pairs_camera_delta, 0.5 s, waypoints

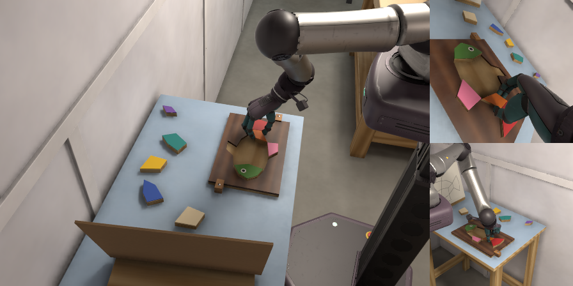R 139 -33 1275, -1 71 71, -98 14 -15, 25, tips 15 28 124, 24 68 125, 7 67 125, -10 43 56, -22 42 51. Base. Camera 909, 1 -71 -71

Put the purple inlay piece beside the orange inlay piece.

position x=-3 y=-18 z=-16 rotation rx=+0.0 ry=-0.3 rz=-0.4 grip=+12 thumb thumb_x=+0 thumb_y=-8 thumb_z=+0 index index_x=+0 index_y=+7 index_z=+0 middle middle_x=+0 middle_y=+8 middle_z=+0 ring ring_x=+0 ring_y=-2 ring_z=+4 little little_x=+0 little_y=-2 little_z=+4 | base forward=+0 left=+0 turn_left=+0.0
